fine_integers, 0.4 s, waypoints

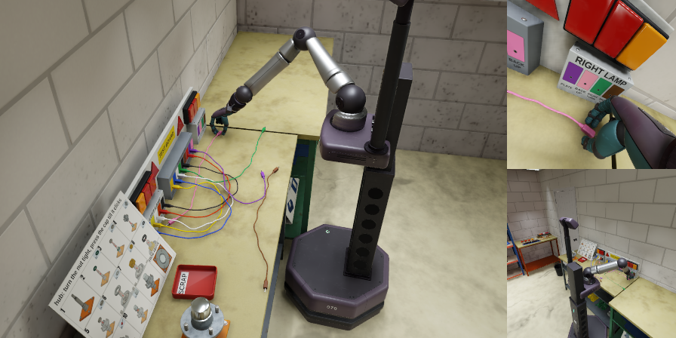R 640 -98 876, 1 10 -99, 99 -15 0, 22, tips 15 28 125, 23 65 126, 6 66 126, -10 40 66, -22 39 60. Base. Camera 54 1603 2070, 19 -76 -62, -97 -24 0
64004,-9806,87618,-23299,-19969,-1212,2231,1478,2819,12455,2347,6543,12570,648,6558,12557,-977,4010,6646,-2171,3876,6007,0,0,0

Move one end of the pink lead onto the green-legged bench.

64140,-9848,87551,-25064,-17897,-1373,1932,1484,3116,12454,2346,6246,12570,647,6268,12561,-983,4040,6620,-2111,3882,5936,-1,-10,0
